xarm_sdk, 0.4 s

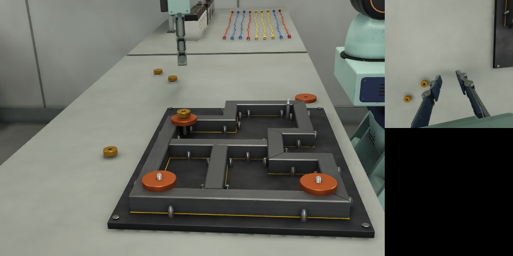R 526 -121 956, -1 1 -100, -15 99 1, 45. Base. Camera 328 1170 1251, 13 -92 -37, -99 -12 -5
arm.set_servo_cartesian([525.6, -121.0, 956.1, 179.5, -0.3, -171.2])
arm.set_gripper_position(275)
base.move(0.0, 0.0, 0.0)

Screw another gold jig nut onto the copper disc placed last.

arm.set_servo_cartesian([571.0, -217.7, 937.6, 179.9, 0.0, -171.3])
base.move(0.0, -0.1, 0.0)
